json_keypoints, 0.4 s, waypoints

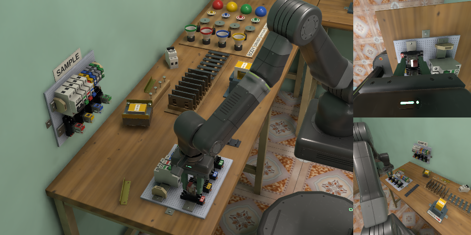R 398 472 67, 0 0 -100, 100 0 0, 34. Base. Camera 48 1303 1058, 33 -70 -63, -92 -40 -3
{"arm": {"points": [397.7, 471.6, 187.3, 370.9, 471.8, 67.3, 424.9, 471.8, 67.4]}, "base": [0.0, 0.0, 0.000]}

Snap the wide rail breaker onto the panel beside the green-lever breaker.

{"arm": {"points": [412.5, 442.9, 250.6, 365.9, 438.6, 130.5, 459.5, 447.4, 130.6]}, "base": [0.0, 0.1, 0.000]}
